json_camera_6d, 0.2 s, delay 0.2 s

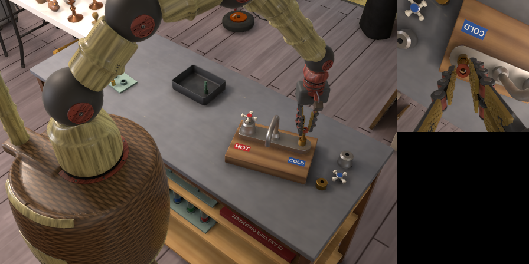R 351 -18 1434, 4 69 72, -100 6 -1, 21. Base. Camera 1178, -4 -69 -72
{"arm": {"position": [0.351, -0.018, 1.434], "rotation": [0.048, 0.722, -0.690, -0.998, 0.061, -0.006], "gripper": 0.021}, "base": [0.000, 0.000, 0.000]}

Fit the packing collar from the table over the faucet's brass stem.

{"arm": {"position": [0.351, -0.011, 1.442], "rotation": [0.353, 0.663, -0.660, -0.935, 0.281, -0.218], "gripper": 0.016}, "base": [0.000, 0.000, 0.000]}
